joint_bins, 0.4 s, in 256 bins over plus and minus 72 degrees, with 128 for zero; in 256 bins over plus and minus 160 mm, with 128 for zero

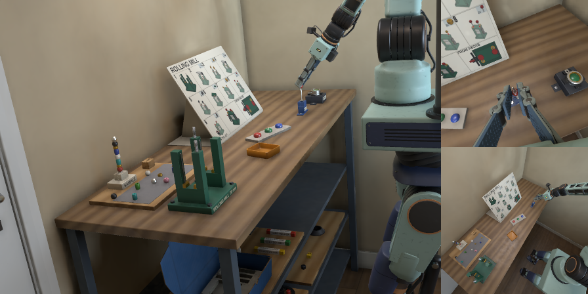R joints 86 45 33 97 25 23 100, 439 -489 122, 61 -9 -78, -14 -99 0, 14. Torso joints 429. Base. Camera -129 1299 516, 44 -84 -31, -90 -43 -12

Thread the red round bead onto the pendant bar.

128 137 129 128 129 121 122 18 128 128 128 128
